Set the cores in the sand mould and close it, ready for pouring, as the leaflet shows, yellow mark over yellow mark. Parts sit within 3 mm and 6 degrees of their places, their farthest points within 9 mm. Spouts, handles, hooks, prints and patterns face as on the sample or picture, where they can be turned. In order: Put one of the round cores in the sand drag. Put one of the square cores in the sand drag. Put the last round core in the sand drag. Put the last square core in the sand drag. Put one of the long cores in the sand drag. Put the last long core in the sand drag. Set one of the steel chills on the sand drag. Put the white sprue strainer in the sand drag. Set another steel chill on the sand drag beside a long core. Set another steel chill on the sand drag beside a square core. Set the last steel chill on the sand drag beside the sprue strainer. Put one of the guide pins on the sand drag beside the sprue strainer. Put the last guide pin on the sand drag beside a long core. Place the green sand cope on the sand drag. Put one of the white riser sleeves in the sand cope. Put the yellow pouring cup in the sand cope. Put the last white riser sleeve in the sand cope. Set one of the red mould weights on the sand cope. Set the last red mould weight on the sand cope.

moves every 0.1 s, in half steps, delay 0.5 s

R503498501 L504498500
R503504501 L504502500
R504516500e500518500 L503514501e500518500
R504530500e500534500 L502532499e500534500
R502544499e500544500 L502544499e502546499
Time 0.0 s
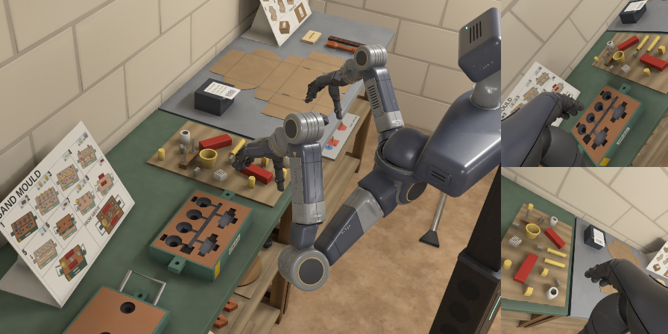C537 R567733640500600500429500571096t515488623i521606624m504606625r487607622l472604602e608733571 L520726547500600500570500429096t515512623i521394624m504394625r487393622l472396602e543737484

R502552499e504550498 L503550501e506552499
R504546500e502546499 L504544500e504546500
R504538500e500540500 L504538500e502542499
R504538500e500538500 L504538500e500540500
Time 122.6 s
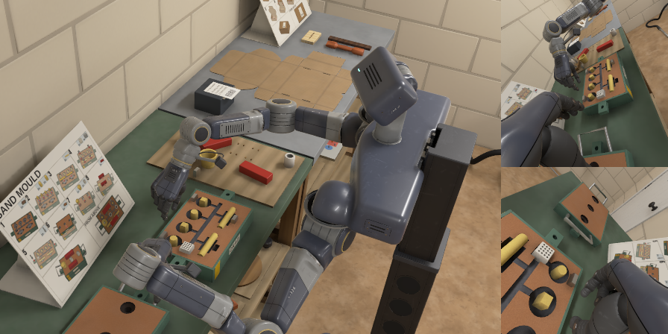C537 R462780575484598508455500411018t515524624i515570625m507543571r490541562l478540556e541741645 L465754488502598517493517402096t515512623i521394624m504394625r487393622l472396602e519754446

R528506605515510521500e578516544
R527510603515510521500l500499501e579516537
R528514600514508520500e579522528
R527518598513508518500e580526520
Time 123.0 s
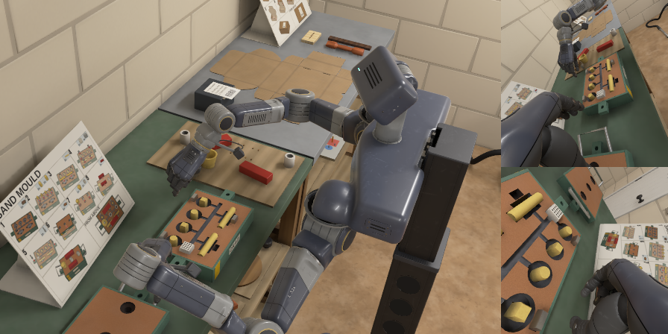C537 R467779598468593519449500414018t515524624i515570625m507543573r490541565l478540558e557743660 L465754488502598517493517402096t515512623i521394624m504394625r487393622l472396602e519754446

R520524580513506516500e564526511
R513528549507504510500
R507522523504502504500
R504510509
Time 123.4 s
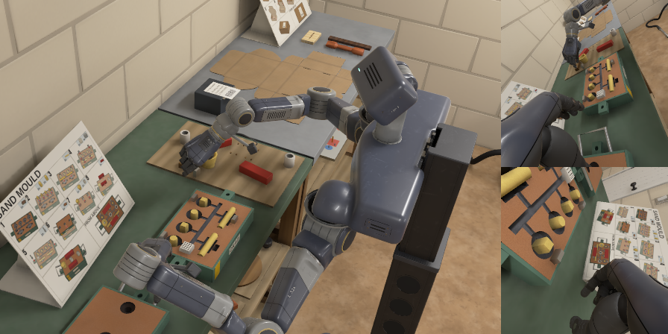C537 R472781622455584531443500418018t515524624i515570625m507544574r490540566l478539560e576748669 L465754488502598517493517402096t515512623i521394624m504394625r487393622l472396602e519754446

hold
R502498499
hold
hold
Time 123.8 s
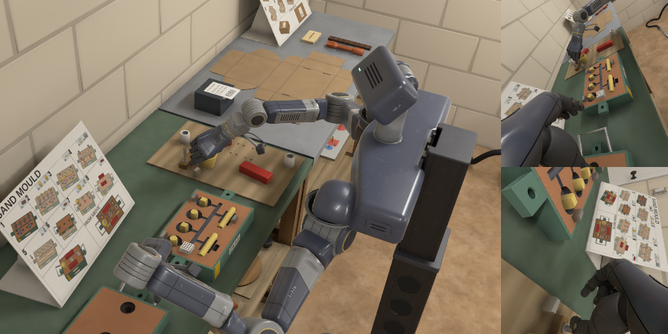C537 R475786637449577538440500420018t515524624i515570625m507544574r490540566l478539560e586753670 L465754488502598517493517402096t515512623i521394624m504394625r487393622l472396602e519754446

R500514500498502501500
R500528500
R500532500
R502532499
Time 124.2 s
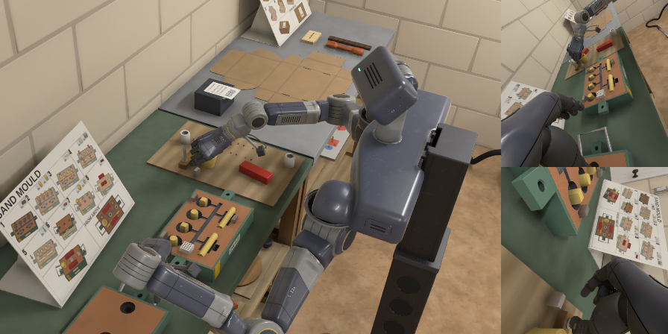C537 R475786637449576539440501420018t515524624i515570625m507544574r490540566l478539560e586753670 L465754488502598517493517402096t515512623i521394624m504394625r487393622l472396602e519754446

R502526499
R503518501
R503510501
hold
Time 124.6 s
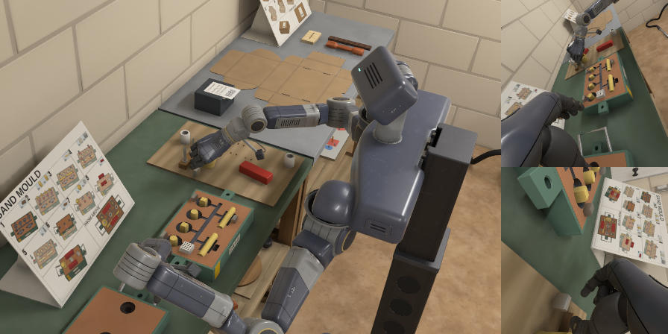C537 R475791638449576539439500421018t515524624i515570625m507544574r490540566l478539560e587756669 L465754488502598517493517402096t515512623i521394624m504394625r487393622l472396602e519754446

hold
Rt500504500i500496500
Ri500495500
Rt500504500i500495500
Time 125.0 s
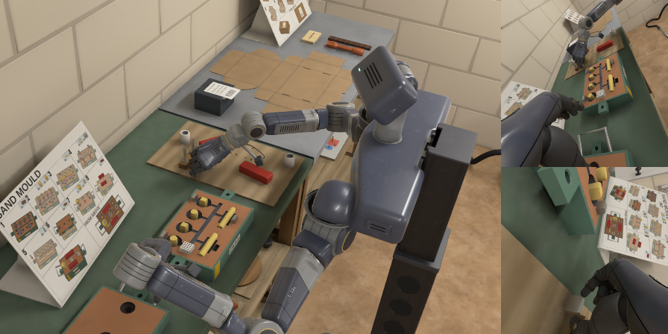C537 R475796637449576539439500421018t515524624i515570625m507544574r490540566l478539560e587759668 L465754488502598517493517402096t515512623i521394624m504394625r487393622l472396602e519754446

Rt500504500i500495500
Ri500495500
Ri500496499
Rt501508498i501491497m500500497r500500498l501501498
Rt501514496i502487495r500500497
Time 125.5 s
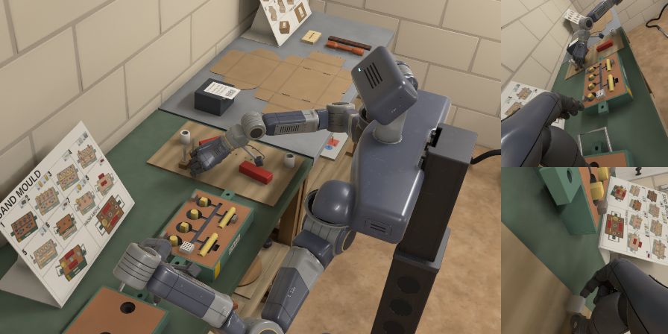C537 R475796637449576539439500421013t515527624i515566625m507544574r490540566l478539560e587759668 L465754488502598517493517402096t515512623i521394624m504394625r487393622l472396602e519754446

R502496499m500500497l501501497
R504476494t501515496i502486496m500500497r500500497
R505454484m500500497r500500497l501500498
R512444458m500500497l500500498e483476506
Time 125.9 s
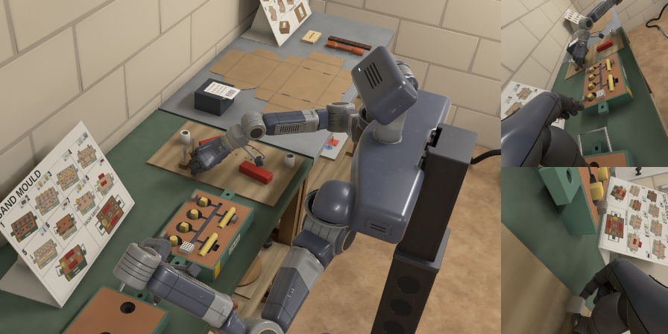C537 R475796637449576539439500421011t515528625i515564626m507544574r490540566l478539560e587759668 L465754488502598517493517402096t515512623i521394624m504394625r487393622l472396602e519754446

R518444428498498501500m500500497r500500497l500500498e474478502
R521452409
R524464401500498500500m500500497r500501497l500501498
R523472399500496500500
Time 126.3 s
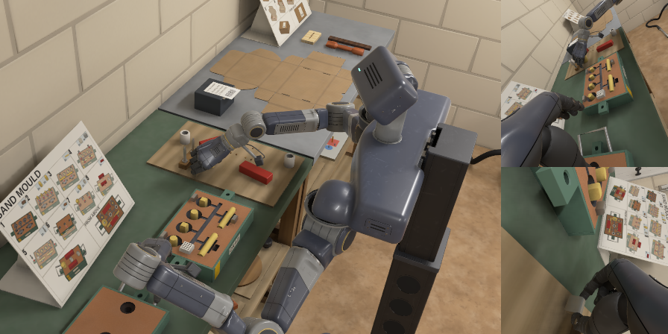C537 R475793636449576539439500420009t515529624i515563625m507544570r490540562l479540556e586757668 L465754488502598517493517402096t515512623i521394624m504394625r487393622l472396602e519754446

R523478399m500500497r500501498l500501498
R525482398500498500500
R525486398500496500500e431498465
R525490398m499501499r500501499l500501499e428494458
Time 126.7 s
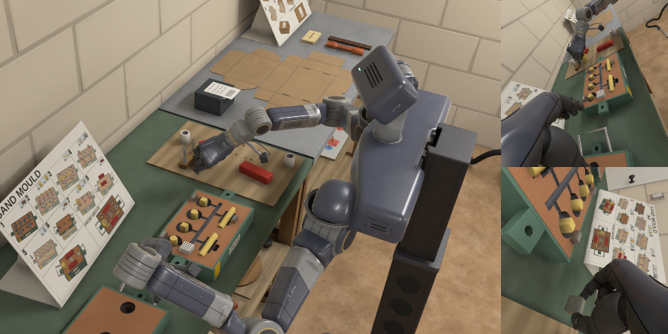C537 R478782620448577538440499420009t515529624i515563625m507544567r490540559l478540554e579754667 L465754488502598517493517402096t515512623i521394624m504394625r487393622l472396602e519754446

R526494395500498500500e425498448
R526496395500496500500e426498441
R524498396
R523502399500498500500
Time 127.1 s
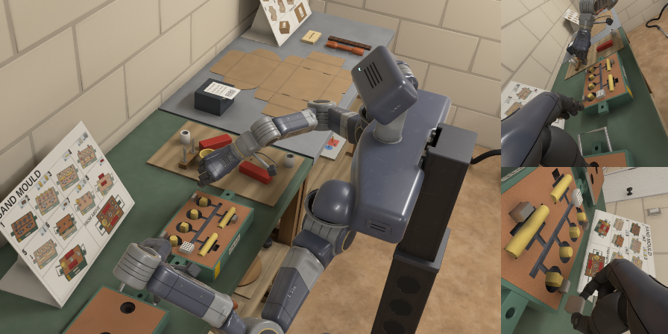C537 R483777597447577537442500418009t515529624i515563625m507544563r490541557l478541552e565755661 L465754488502598517493517402096t515512623i521394624m504394625r487393622l472396602e519754446

R524508401500498500500
R523516412500496500500
R520522429
R513528455
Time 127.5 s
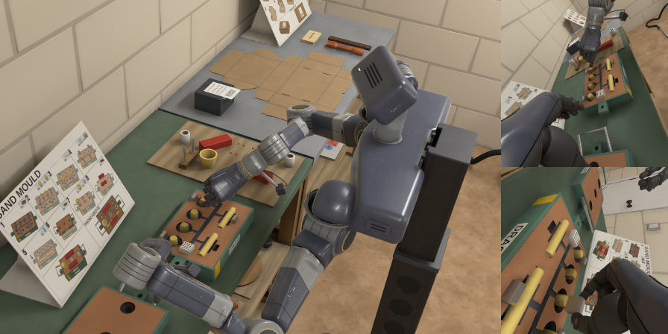C537 R488776573447577536444500417010t515529624i515563625m506545563r490542556l478542551e549755647 L465754488502598517493517402096t515512623i521394624m504394625r487393622l472396602e519754446

R507528479e496508484
R505518493
hold
hold
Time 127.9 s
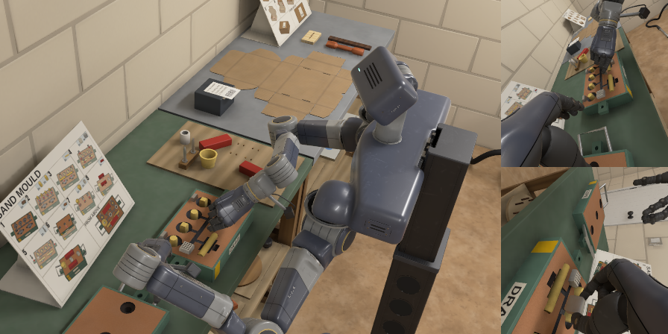C537 R493779552446577535446500416010t515529624i515563625m506545563r490542556l478542551e538756631 L465754488502598517493517402096t515512623i521394624m504394625r487393622l472396602e519754446

hold
R501498502498496501500
R502502504498492501500
R504506503500492500500
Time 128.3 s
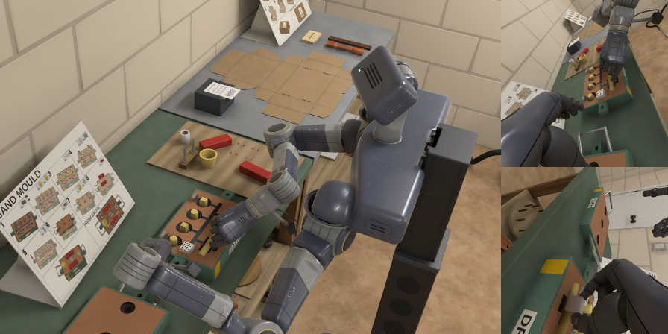C537 R494784548446577535446500416010t515529624i515563625m506545563r490542556l478542551e538758629 L465754488502598517493517402096t515512623i521394624m504394625r487393622l472396602e519754446

R503508501
R501508502
R503508501
R503508501
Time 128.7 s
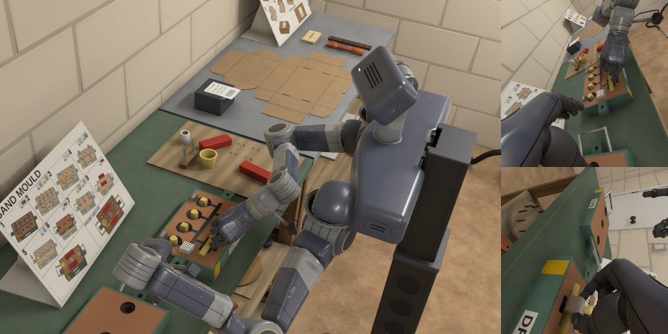C537 R494784548445577533448499415010t515529624i515563625m506545563r490542556l478542551e539758630 L465754488502598517493517402096t515512623i521394624m504394625r487393622l472396602e519754446

R503510501
R503512501
R501510502
R503506501
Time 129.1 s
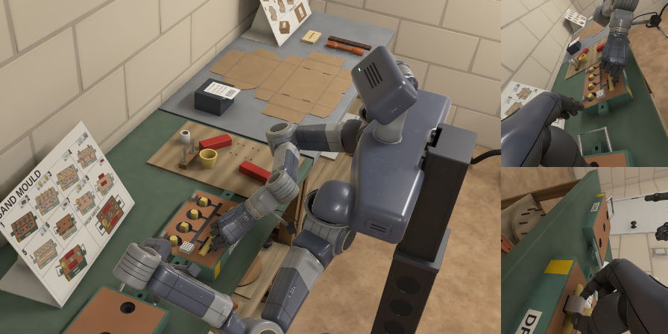C537 R494786548444577532450500413010t515529624i515563625m506545563r490542556l478542551e540759631 L465754488502598517493517402096t515512623i521394624m504394625r487393622l472396602e519754446

R503502501
hold
hold
Rt500507498i501493498
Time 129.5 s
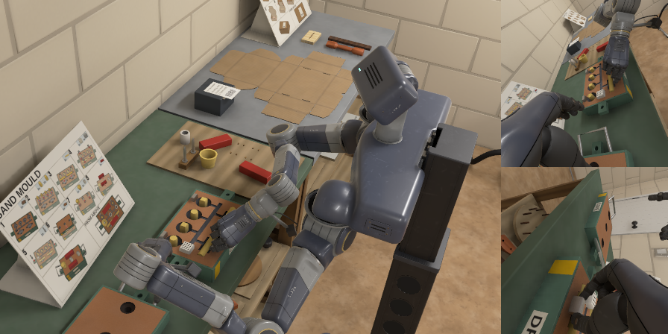C537 R494788548444577532450500413010t515529624i515563625m506545563r490542556l478542551e541760631 L465754488502598517493517402096t515512623i521394624m504394625r487393622l472396602e519754446

Rt501500500i500499500
Rt500499500i500501500
Rt500498500i500503500
Rt500497500i500504500
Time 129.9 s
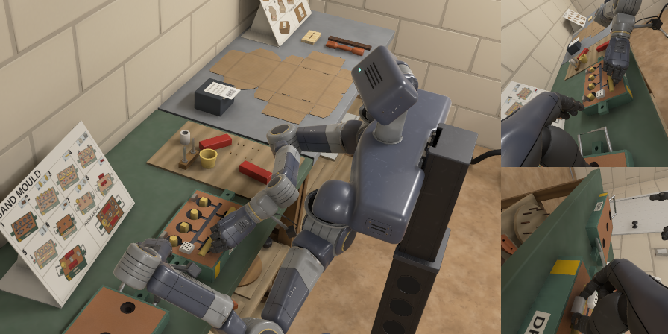C537 R494789548444577532450499413010t515529624i515563625m506545563r490542556l478542551e541760631 L465754488502598517493517402096t515512623i521394624m504394625r487393622l472396602e519754446

Rt500496500i500505500m500500502r500499502l500499501
Rt501495500m500498506l501498505
Rm500498507r500499506l500499503
Rt501497500m500499507r500499504l501498504
Rt501498500m500500505l501498503
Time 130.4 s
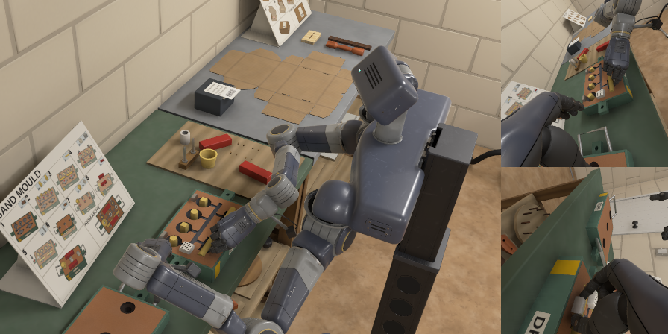C537 R494789548444577532450500413013t514527624i515566626m506545563r490542556l478542551e541760631 L465754488502598517493517402096t515512623i521394624m504394625r487393622l472396602e519754446

R503488501t501502500i500497499m500500504r500500505l501499504
R502470504t501507499i501492498m500500501r500500503l500500502
R496458518499502498500t501513498i501488497m500500497r500501499l500501499
R488458544496510493500t501513497i502488497r500500497l501500497e503478528
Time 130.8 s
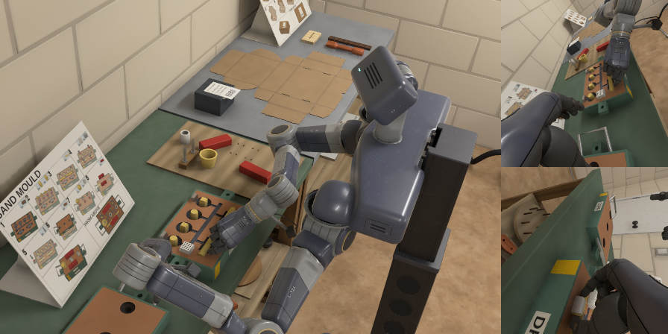C537 R494789548444577532450500413019t514523624i515570626m506543569r490541561l478540555e541760631 L465754488502598517493517402096t515512623i521394624m504394625r487393622l472396602e519754446

R480464571492516488500t499498501i499504501m500501502r500500502l500500501e516480546
R473468589488520486500t500499500i500501501m500500503r500500502l500500502
R470472600487522484500t499493502i498507502r500500502l500500502
R469476603487522484500m500500502r500500501l500500501
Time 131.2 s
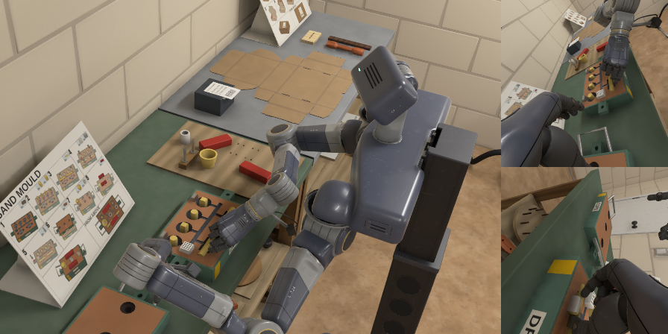C537 R493785549445577532450500414012t515527624i516565624m506543573r490540565l479539559e540758632 L465754488502598517493517402096t515512623i521394624m504394625r487393622l472396602e519754446

R469478603488524486500i499504501
R469482603488524486500
R470484600487522487500e535494538
R471484602485522487500e532494533
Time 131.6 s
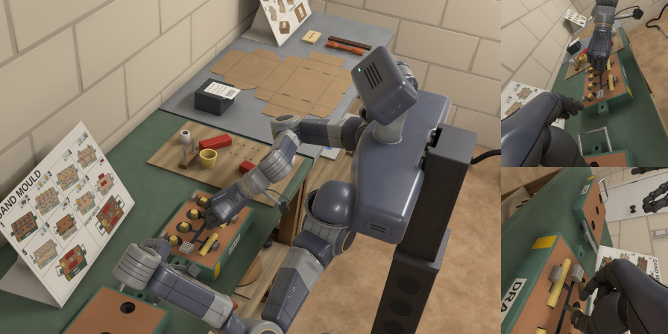C537 R488778565456584533439499421007t515531623i516563624m506543573r490540565l479539559e546755643 L465754488502598517493517402096t515512623i521394624m504394625r487393622l472396602e519754446

R470484605485524487500e527494527
R470488605483524488500e521494521
R470490605484524490500e520494517
R470490605484524490500e513492513
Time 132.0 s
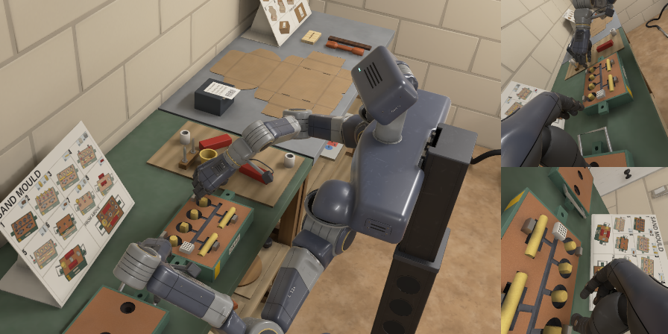C537 R482774588472591530426500433013t515527624i515567625m506543575r490540566l478539559e554755653 L465754488502598517493517402096t515512623i521394624m504394625r487393622l472396602e519754446

R470492605482522491500e507490510
R472496604482522491500e504488507
R472498604483522493500e500486504
R472502601482522496500e496488502
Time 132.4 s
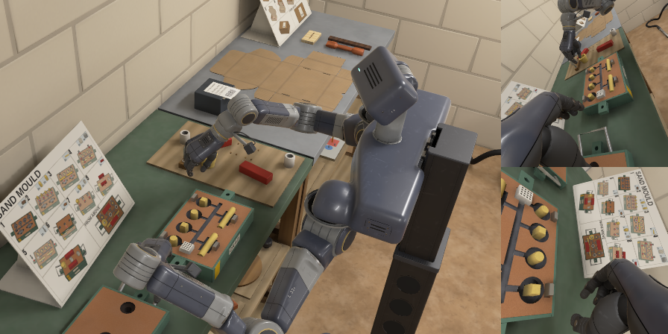C537 R475771610486597522415500447013t515527624i515567625m506543575r490540566l478539559e559754658 L465754488502598517493517402096t515512623i521394624m504394625r487393622l472396602e519754446

R480512580485518496500e496494500
R489520550492512497500
R495516525497506499500
R500506509
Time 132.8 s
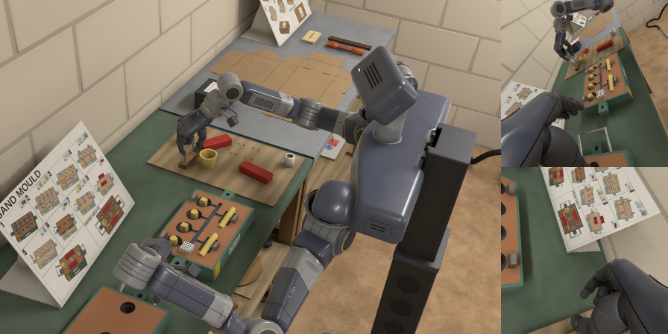C537 R468770633497599510407500462013t515527624i515567625m506543575r490540566l478539559e561751660 L465754488502598517493517402096t515512623i521394624m504394625r487393622l472396602e519754446

hold
hold
hold
R503500501
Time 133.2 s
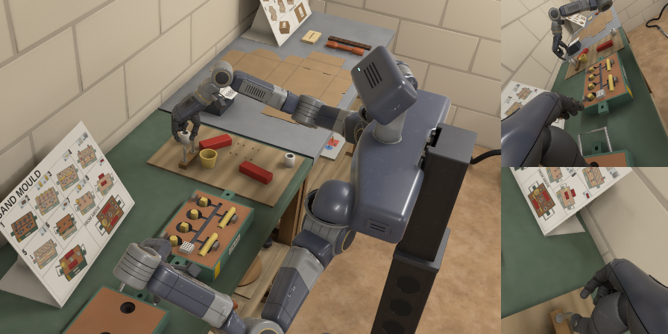C537 R464773648500600500404500474013t515527624i515567625m506543575r490540566l478539559e560750660 L465754488502598517493517402096t515512623i521394624m504394625r487393622l472396602e519754446

R502502499
hold
hold
hold
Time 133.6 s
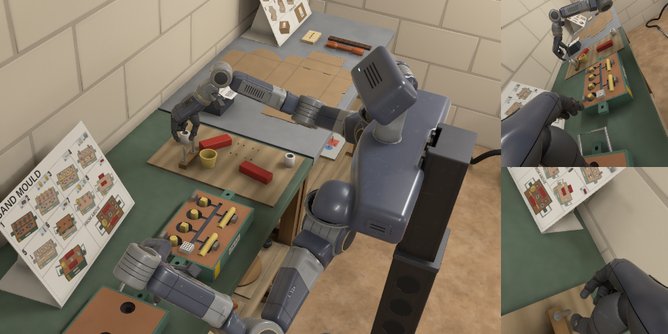C537 R463774648500600500404500474013t515527624i515567625m506543575r490540566l478539559e560750660 L465754488502598517493517402096t515512623i521394624m504394625r487393622l472396602e519754446

R505516502500502500500
R505536506
R505544506498502501500
R504544503
R502536499
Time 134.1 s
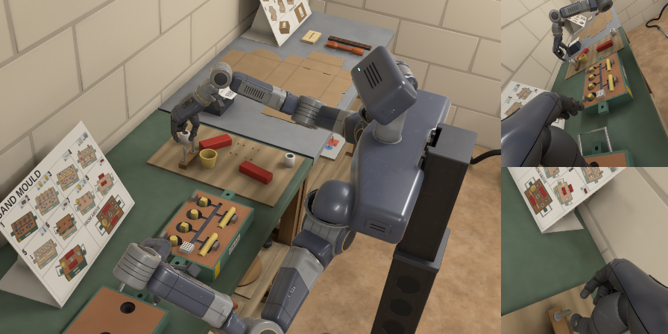C537 R463774648500600500404500474013t515527624i515567625m506543575r490540566l478539559e560751659 L465754488502598517493517402096t515512623i521394624m504394625r487393622l472396602e519754446

R502526499
hold
R503502501
hold
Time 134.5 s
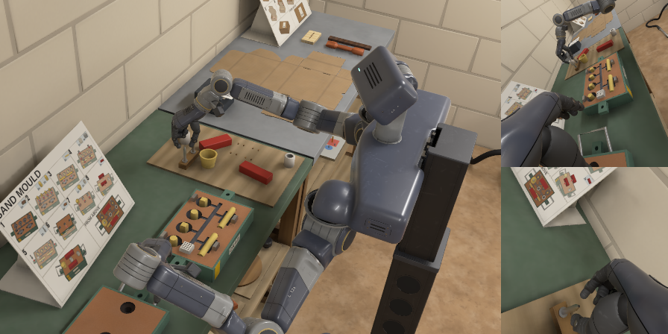C537 R464783649500600500403500475013t515527624i515567625m506543575r490540566l478539559e562756658 L465754488502598517493517402096t515512623i521394624m504394625r487393622l472396602e519754446

Rt500505500i500496500
hold
Rt500505500i500495500
Rt500504500i500495500
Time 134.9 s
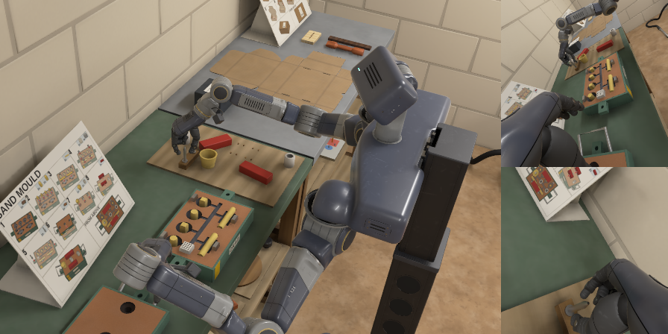C537 R464787649500600500403500475013t515527624i515567625m506543575r490540566l478539559e563758658 L465754488502598517493517402096t515512623i521394624m504394625r487393622l472396602e519754446

Rt500504500i500495500
Rt500504500i501495500
Rt500504500i501495500
Rt500502500
Rt501505498i501495498m500500499
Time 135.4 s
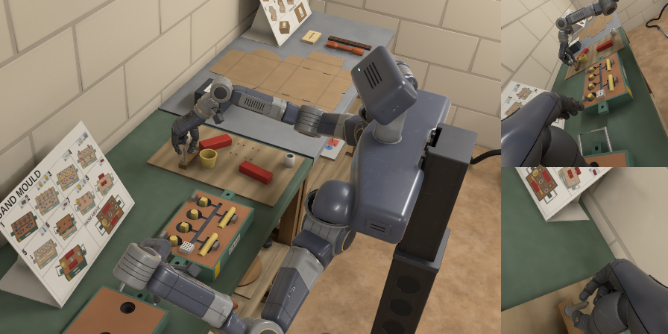C537 R464787649500600500403500475004t515533624i515561626m506543575r490540566l478539559e563758658 L465754488502598517493517402096t515512623i521394624m504394625r487393622l472396602e519754446

Rt501510496i501490496m500500497r500500497l501501498
Rt501514494i502487494
Rt501513495m500500497r500500497l501500497
R504488500t501513495i502487495m500500497r500500497l500500498
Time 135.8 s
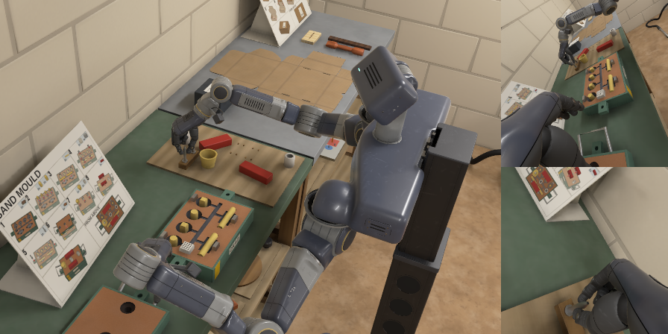C537 R464786649500600500403500475000t515535625i516558626m506543575r490540566l478539559e563758658 L465754488502598517493517402096t515512623i521394624m504394625r487393622l472396602e519754446

R504468500t501513496m500500497l500500498
R504456489m500500497r500500497l500500498
R503458470e488476504
R504464445t502513496m500500497r500501497l500501498
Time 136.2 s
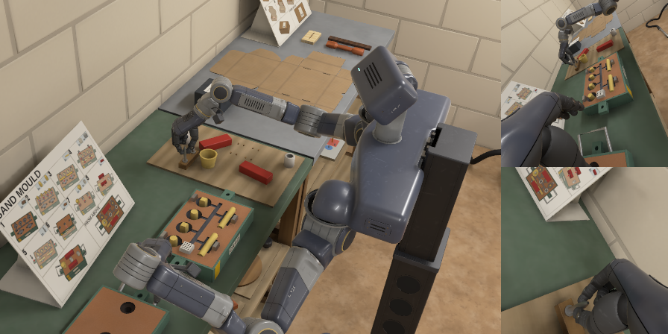C537 R464787649500600500403500475000t515537624i516556625m506544572r490540563l479540557e563758658 L465754488502598517493517402096t515512623i521394624m504394625r487393622l472396602e519754446

R504470419
R505476403m500500497r499501498l500501498
R506480401
R508482400m500501497r499501499l500501498e470492481
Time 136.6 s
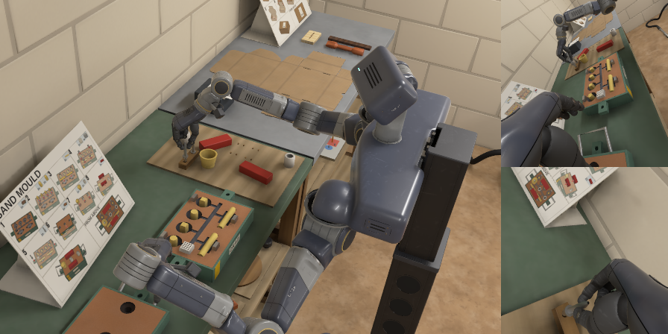C537 R464779646500600500403500475000t515537624i516556625m506544568r491540560l479540554e561754659 L465754488502598517493517402096t515512623i521394624m504394625r487393622l472396602e519754446

R505484399e467488479
R506486401e464490473
R508488400r500501499e462490468
R505490399e460488464
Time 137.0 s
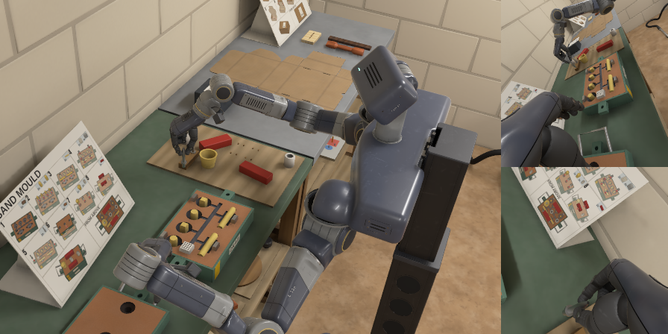C537 R464774626500600500403500475000t515537624i516556625m507544565r490541557l478541552e557754656 L465754488502598517493517402096t515512623i521394624m504394625r487393622l472396602e519754446

R505490399
R506490401
R506492401
R508494400
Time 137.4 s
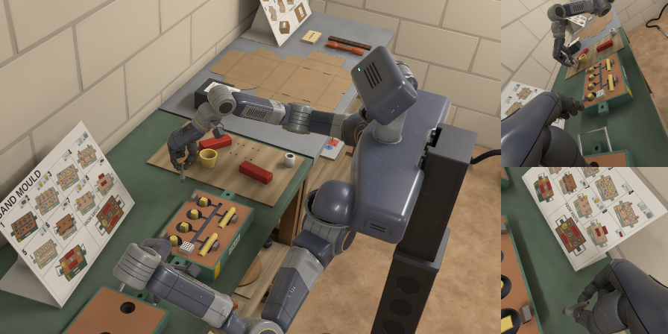C537 R465771603500600500403500475000t515537624i516556625m507545563r490542556l478542551e550751650 L465754488502598517493517402096t515512623i521394624m504394625r487393622l472396602e519754446

R508496400e460482442
R505496399e462480438
R505498399e465484430
R506500401e469488426
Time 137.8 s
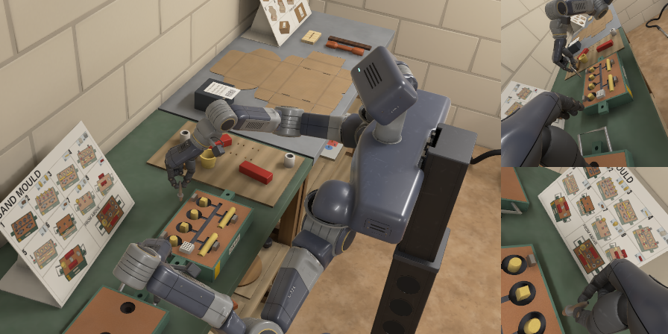C537 R466769580500600500403500475000t515537624i516556625m507545563r490543556l478542551e541749640 L465754488502598517493517402096t515512623i521394624m504394625r487393622l472396602e519754446

R507504402e475488428
R507508411e479488432
R506514423
R504520446
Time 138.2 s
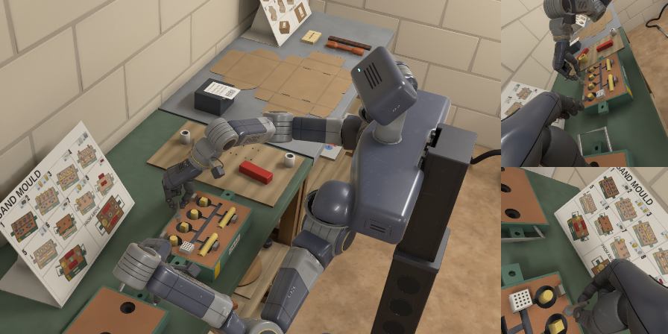C537 R467769557500600500403500475000t515537624i516556625m507545563r490543556l478542551e532745626 L465754488502598517493517402096t515512623i521394624m504394625r487393622l472396602e519754446

R504524471
R503520487
R503510496
hold
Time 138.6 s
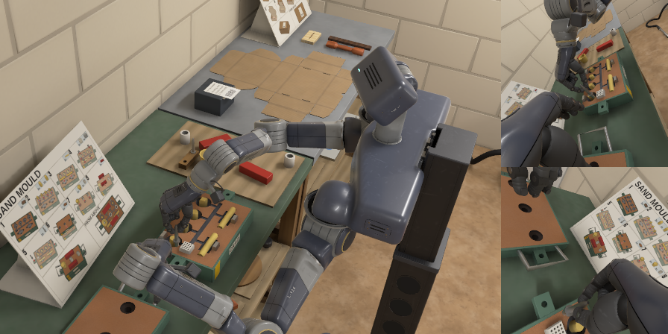C537 R468771537500600500403500475000t515537624i516556625m507545563r490543556l478542551e528743611 L465754488502598517493517402096t515512623i521394624m504394625r487393622l472396602e519754446

hold
hold
hold
hold
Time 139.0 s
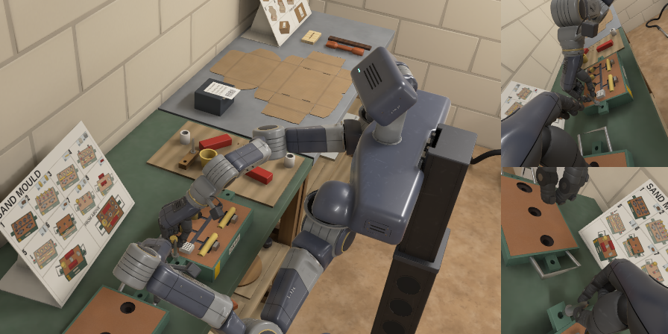C537 R468775533500600500403500475000t515537624i516556625m507545563r490543556l478542551e528745608 L465754488502598517493517402096t515512623i521394624m504394625r487393622l472396602e519754446

R504496503
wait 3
R504500500
R509502500
R511506499
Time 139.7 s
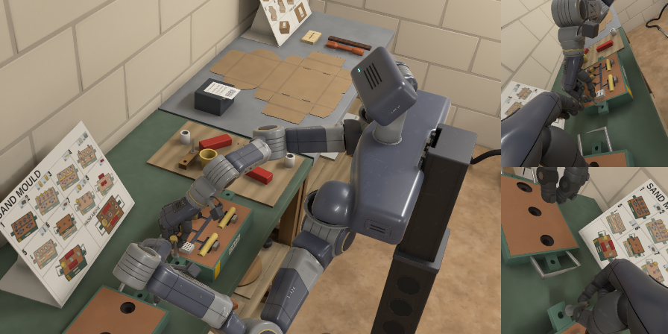C537 R468775533500600500403500475000t515537624i516556625m507545563r490543556l478542551e528745608 L465754488502598517493517402096t515512623i521394624m504394625r487393622l472396602e519754446

R507508501
R503508501
R503506501
R503506501
R503508501
R503508501
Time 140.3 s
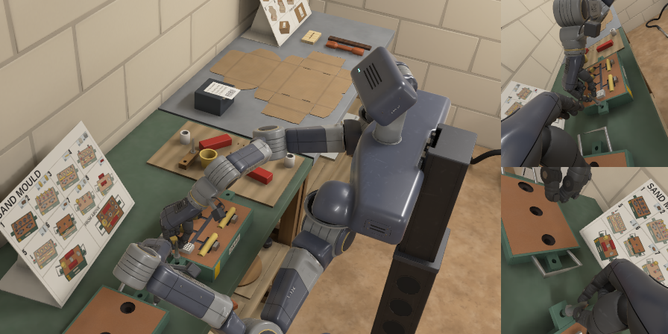C537 R469776533500600500403500475000t515537624i516556625m507545563r490543556l478542551e528746609 L465754488502598517493517402096t515512623i521394624m504394625r487393622l472396602e519754446

R503506501
R503506501
R504508503
R504508503
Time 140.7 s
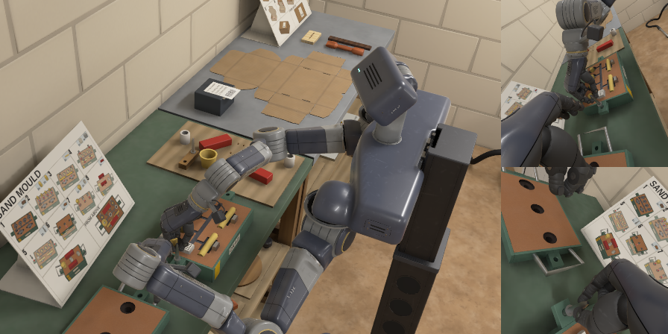C537 R469778533500600500403500475000t515537624i516556625m507545563r490543556l478542551e529747609 L465754488502598517493517402096t515512623i521394624m504394625r487393622l472396602e519754446

R503508501
R503506501
hold
hold
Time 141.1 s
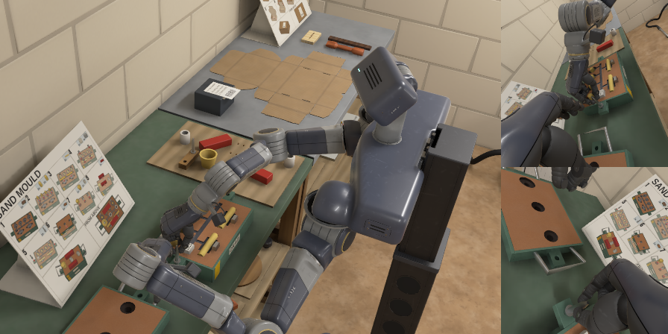C537 R469780533500600500403500475000t515537624i516556625m507545563r490543556l478542551e529748609 L465754488502598517493517402096t515512623i521394624m504394625r487393622l472396602e519754446

Rt501507498i501493498
Rt499500500i500499500
Rt500498500i500501500
Rt500497500i500503500
